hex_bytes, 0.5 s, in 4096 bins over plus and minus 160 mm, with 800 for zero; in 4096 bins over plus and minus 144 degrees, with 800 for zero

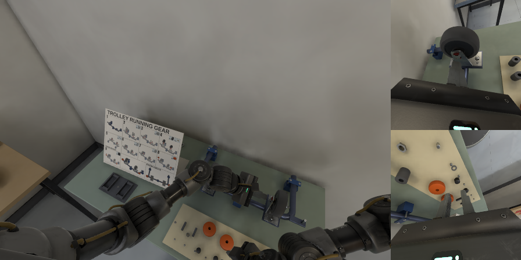R 106 728 95, -38 89 25, -68 -9 -72, 24. L 260 675 287, 83 56 -5, -39 51 -77, 0. Base. Camera 817, 0 73 69, 100 0 0

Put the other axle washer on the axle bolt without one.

8FD85994080480D7A1C76800800800800800800FFF800800800
